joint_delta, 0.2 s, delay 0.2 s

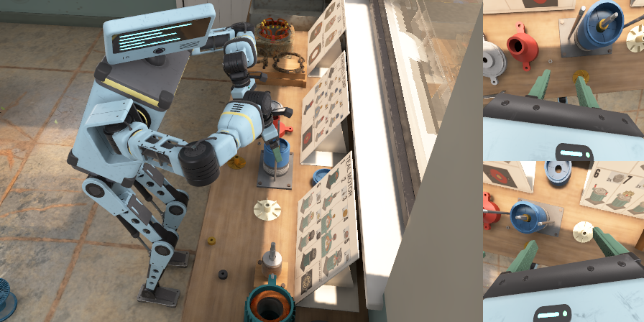R joints 131 36 -95 109 -88 78 47, 509 -115 233, 25 13 -96, 45 -90 -1, 107. L joints 108 39 -74 132 -104 98 75, 410 120 192, 28 -7 -96, -27 -96 -1, 50. Torso joints 419. Base. Camera 581 -1389 1360, -10 72 -68, 99 13 0

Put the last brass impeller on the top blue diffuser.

R523629491677447523695500 L434404406494393467539500 B500500500
